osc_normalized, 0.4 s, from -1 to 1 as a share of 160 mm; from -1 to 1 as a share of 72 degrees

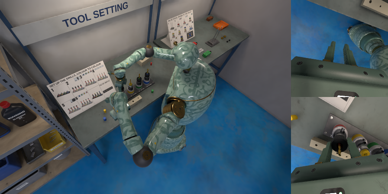R 495 77 136, 1 0 -100, 16 -99 0, 42. L 353 354 242, 0 0 -100, -43 -90 0, 24. Base. Camera 133 690 1069, 14 -54 -83, -94 -34 7

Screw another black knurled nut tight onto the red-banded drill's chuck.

[0.000, 0.004, -0.022, 0.000, 0.000, 0.000, 0.97, 0.000, 0.000, 0.000, 0.000, 0.000, 0.000, 0.57, 0.000, 0.000, 0.000]
